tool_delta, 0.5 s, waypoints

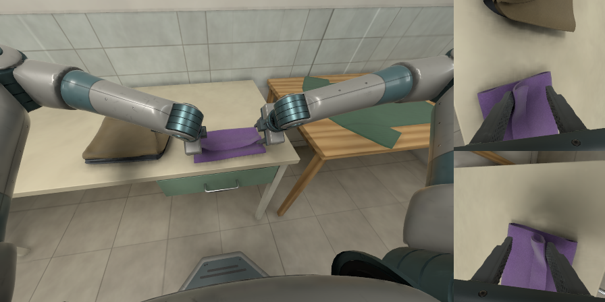R 133 423 473, -10 80 59, 13 59 -79, 60. L -122 424 431, -10 81 58, -13 -59 80, 59. Base. Head -8 48. Camera 1303, 0 75 67, 100 0 0

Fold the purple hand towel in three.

R497494492482500500505 L498505492518499500507 B500500500
